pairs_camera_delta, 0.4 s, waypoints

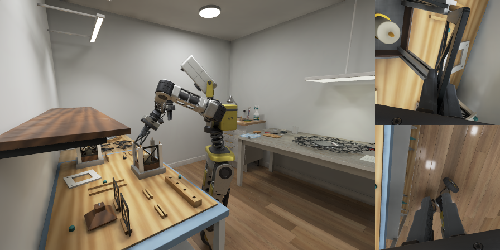R -155 -55 1493, 1 99 17, 51 -15 85, 14. L -289 65 1070, -53 82 -22, -65 -55 -52, 4. Base. Camera 486, -1 -99 -17

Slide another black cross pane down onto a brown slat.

R: position x=+0 y=+0 z=+0 | L: position x=-19 y=-5 z=-14 rotation rx=+12.5 ry=+2.9 rz=-18.7 grip=-4 | base forward=+0 left=+0 turn_left=+0.0
